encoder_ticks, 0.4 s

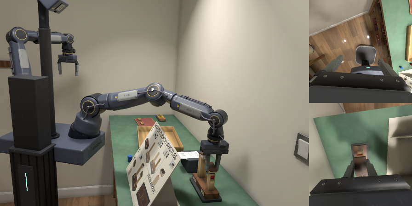R joints 94 55 -35 30 35 81 47, -67 -815 142, -1 1 -100, -38 92 2, 33. L joints -21 13 3 85 -19 90 25, 417 155 427, 0 0 -100, 0 -100 0, 110. Torso joints 581. Base. Camera -1105 -770 671, 95 20 -24, 22 -97 4
3112,2674,1649,2392,2443,2965,2583,33,1813,2200,2079,3014,1833,3072,2330,110,581,0,0,2048

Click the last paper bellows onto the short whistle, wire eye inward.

3113,2684,1651,2392,2444,2955,2582,23,1812,2200,2080,3014,1833,3072,2331,110,581,0,0,2048
